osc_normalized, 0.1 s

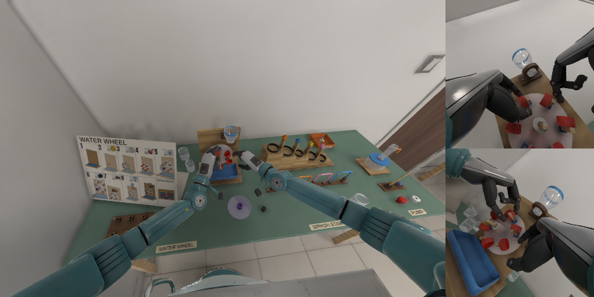R 560 -124 901, 59 37 -72, 57 44 69, 26, tips 15 20 124, 15 77 125, 6 44 74. L 571 -30 952, 84 -41 -35, -36 5 -93, 16, tips 16 -24 125, 16 -65 124, 7 -45 63. Base. Head -6 46. Camera 123 -9 1445, 69 -7 -72, -10 -99 0

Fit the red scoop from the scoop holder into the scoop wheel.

[-0.015, -0.015, 0.003, 0.048, 0.091, -0.002, 0.49, 0.000, 0.000, 0.000, 0.000, 0.000, 0.000, 0.000, 0.000, 0.000, 0.000, 0.000, 0.000, 0.000, 0.000, 0.000, 0.64, 0.000, 0.011, 0.002, -0.001, -0.016, 0.005, 0.000, 0.000, 0.000, 0.000, 0.000, 0.000, 0.000, 0.000]
